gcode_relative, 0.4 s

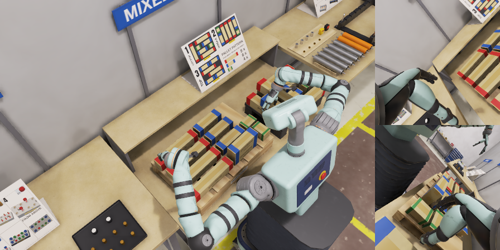R 403 -287 269, -1 -1 -100, 2 100 -1, 66, tips 13 0 104, 18 78 105, 3 78 105. L 396 399 495, 0 0 -100, -100 0 0, 81, tips 13 10 103, 18 -89 104, 3 -90 105. Base. Camera -234 722 1674, 50 -35 -80, -67 -74 -9

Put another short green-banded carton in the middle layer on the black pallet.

T1 G91 G1 X-8.5 Y57.5 Z-5.1 A0.0 B-0.6 C1.6 S65.7
